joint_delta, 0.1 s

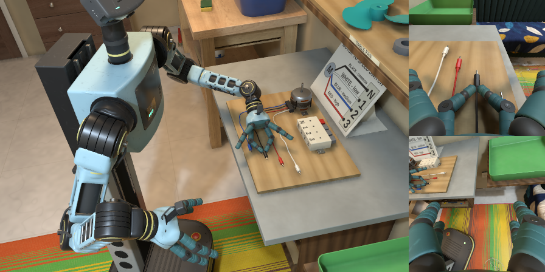R joints -22 20 65 142 -92 102 -110, 316 -366 217, 64 42 -64, 40 -90 -19, 112, tips 19 -66 131, 19 66 131, -19 66 131, -19 -66 131. L joints -1 40 -18 108 -89 54 -155, 439 110 41, 28 -84 -46, -95 -32 0, 112, tips 19 92 115, 19 -92 115, -19 -9 131, -19 8 130. Torso joints 699. Base. Camera 470 -852 947, -18 73 -66, 98 17 -8

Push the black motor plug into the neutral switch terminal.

R500501500500500500500500 L500499499499500500500500i500500500m499510496r500490495 B500500500
